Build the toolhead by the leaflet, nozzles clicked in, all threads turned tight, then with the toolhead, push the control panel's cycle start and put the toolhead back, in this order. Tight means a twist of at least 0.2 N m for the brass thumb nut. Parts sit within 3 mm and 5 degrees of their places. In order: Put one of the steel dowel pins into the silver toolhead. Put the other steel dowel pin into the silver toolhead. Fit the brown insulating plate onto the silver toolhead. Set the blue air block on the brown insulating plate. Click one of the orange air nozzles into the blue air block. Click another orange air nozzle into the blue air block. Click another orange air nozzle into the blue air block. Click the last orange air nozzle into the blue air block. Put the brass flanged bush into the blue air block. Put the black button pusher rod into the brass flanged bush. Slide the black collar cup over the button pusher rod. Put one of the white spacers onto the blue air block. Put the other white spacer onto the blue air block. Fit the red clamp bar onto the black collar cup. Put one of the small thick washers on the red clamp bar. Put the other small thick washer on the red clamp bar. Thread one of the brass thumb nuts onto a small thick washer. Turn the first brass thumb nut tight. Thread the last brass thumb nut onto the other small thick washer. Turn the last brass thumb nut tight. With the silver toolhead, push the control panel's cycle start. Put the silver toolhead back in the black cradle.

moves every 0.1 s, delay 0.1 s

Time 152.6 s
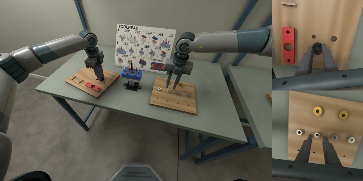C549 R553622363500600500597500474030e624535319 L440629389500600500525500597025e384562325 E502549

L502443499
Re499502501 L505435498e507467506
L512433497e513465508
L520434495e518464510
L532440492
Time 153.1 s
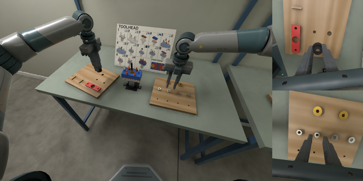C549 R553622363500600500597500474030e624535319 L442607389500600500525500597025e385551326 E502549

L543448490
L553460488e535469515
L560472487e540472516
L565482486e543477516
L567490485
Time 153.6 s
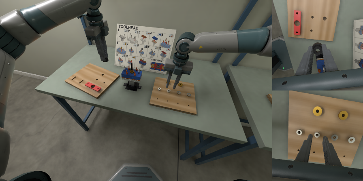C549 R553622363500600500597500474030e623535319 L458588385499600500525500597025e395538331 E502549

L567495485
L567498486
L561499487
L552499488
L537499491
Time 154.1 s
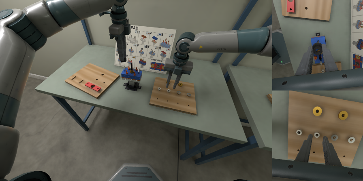C549 R553622363500600500597500474030e623535319 L485586380499600500525500597025e414535337 E502549

hold
L508499497
hold
L499499499500500499500
hold
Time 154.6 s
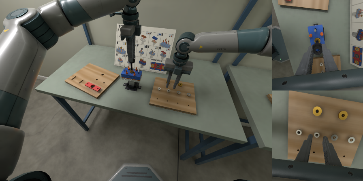C549 R553622363500600500597500474030e623535319 L495585379499600500525500597025e421534339 E502549

L499500499
L498503499
L496506499
L496508499
L497510499
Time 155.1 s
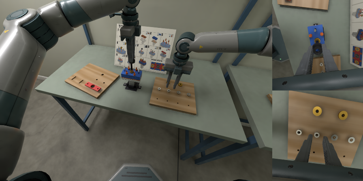C549 R553622363500600500597500474030e623535319 L494586379500600500525500597025e420535339 E502549

L498514498e499507501
L499519498e498510501
L499525498e497514501
L499528499e499517502
L499529499e497518501
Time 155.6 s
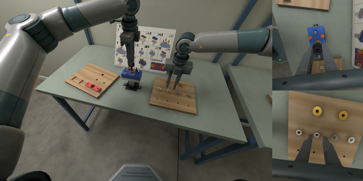C549 R553622363500600500597500474030e623535319 L494593379500600500525500597025e419538339 E502549

L499528499
L500523499
L499518499
hold
hold
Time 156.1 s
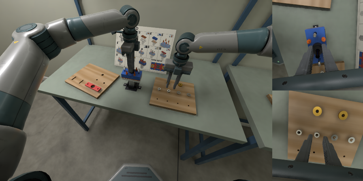C549 R553623362500600500597500474030e623535319 L494604379500600500525500597025e418545340 E502549

hold
hold
L499501498
L499500498
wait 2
L499500497
hold
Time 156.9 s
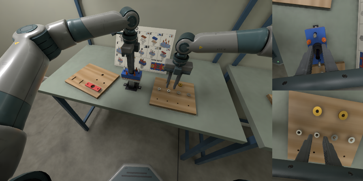C549 R553623363500600500597500474030e623536319 L494605379500600500525500597025e418545340 E502549

hold
hold
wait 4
R499499499500500500504 L499500499500500500527
hold
hold
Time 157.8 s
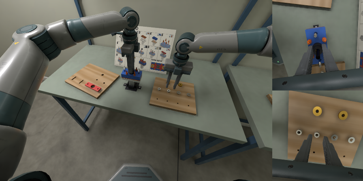C549 R553623363500600500597500474034e623536319 L493605378500600500525500597039e418545340 E502549

L499499499
L498491499
L497478498
L487471497500501499500
L469474495500503500500
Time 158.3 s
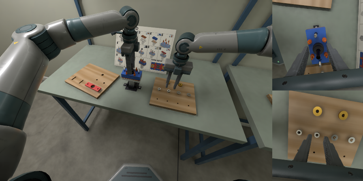C549 R553623362500600500597500474034e623536319 L493603378500600500525500597052e417544340 E502549

L451484493500505500500
L439492492500506500500e449497483
L435497491500506500500
L433498491500506500500
L434499490500506500500
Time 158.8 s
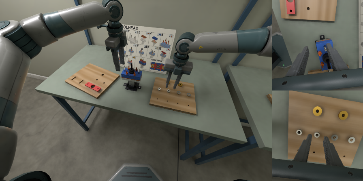C549 R553623362500600500597500474034e623536319 L478596376500600500530500595052e402541334 E502549

L434499491499506500500
L434503491499506501500
L435508491499506501500
R500504500 L439518491500507501500
R499514500 L445529492500507500500
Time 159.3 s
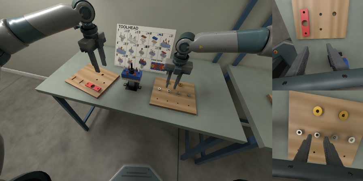C549 R553622363500600500597500474034e623535319 L449597373500600500539500592052e381544323 E502549

R499522500 L455541493500506500500e469520476
R499524500 L467551495500505501500
R500522500 L480553497500504501500
R501518499 L490548497500504501500
R501512499 L496535498
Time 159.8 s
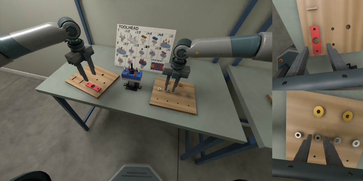C549 R552630363500600500597500475034e623540321 L432613370500600500547500588052e369552314 E502549

L499519498
R500502499
hold
L500500499
hold
